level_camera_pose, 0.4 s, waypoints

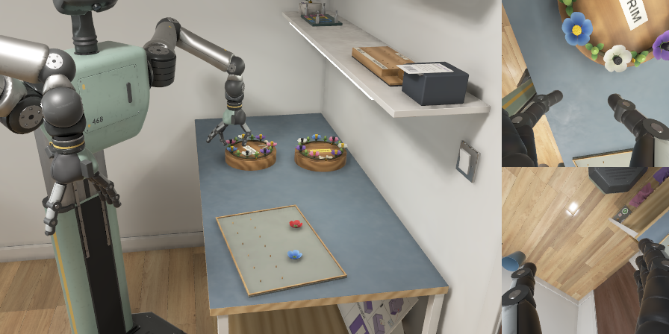R -360 551 896, 0 100 0, 60 0 80, 126, tips 0 -75 145, 23 74 147, 0 74 147, -23 74 147. L -72 806 1840, -3 100 1, 100 3 -8, 59, tips 0 39 145, 23 -102 129, 0 -37 147, -23 -102 129. Base. Camera 944, 0 45 89, 100 1 0
R410638474500600500560500580126t500500500i500500500m500500500r500500500 L482702710497600501600503492059t500500500i500500500m500500500r500500500 B500500500

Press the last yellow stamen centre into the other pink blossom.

L467700698499600500600501492059r500500501
